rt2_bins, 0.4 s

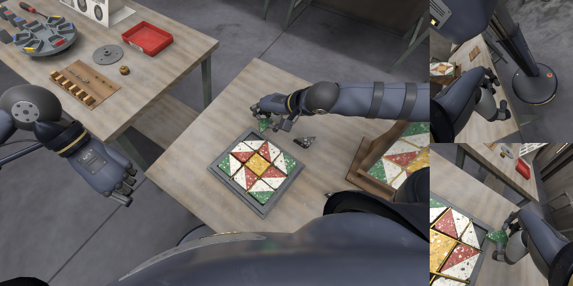R 432 -259 73, 0 0 -100, 86 50 0, 18, tips 17 24 107, 18 68 108, 6 45 63, -10 42 56, -22 42 51. L 284 163 167, 0 0 -100, 79 61 0, 22, tips 16 -21 106, 17 -73 107, 6 -44 74, -10 -40 66, -21 -39 59. Base. Camera 113 -16 612, 47 -12 -88, -24 -97 0

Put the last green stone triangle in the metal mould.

0 120 146 120 130 128 70 248 128 128 128 128 128 128 128 128 128 128 128 128 128 128 128 128 128 128 128 128 128 197 128 128 128 128 128 128 128 128 128 128 128 128 128 128 128 128 128 128
